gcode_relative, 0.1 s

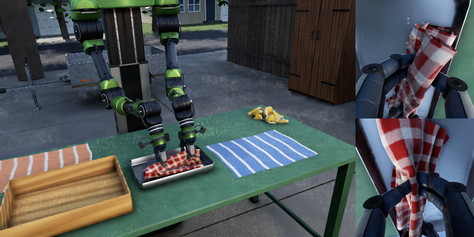R 660 -60 60, -7 11 -99, -100 4 8, 0, tips 0 -7 144, 12 8 146, -12 8 146. L 669 56 63, -8 0 -100, 100 -1 -8, 0, tips 0 6 143, 12 -7 145, -12 -9 146. Base. Camera 1601 -354 673, -86 34 -39, 39 92 -5

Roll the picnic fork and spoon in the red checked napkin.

T1 G91 G1 X-7.3 Y0.4 Z-1.1 A0.0 B0.2 C0.1 S0.4
T2 G91 G1 X-7.5 Y0.1 Z-2.0 A0.1 B0.4 C0.0 S0.3
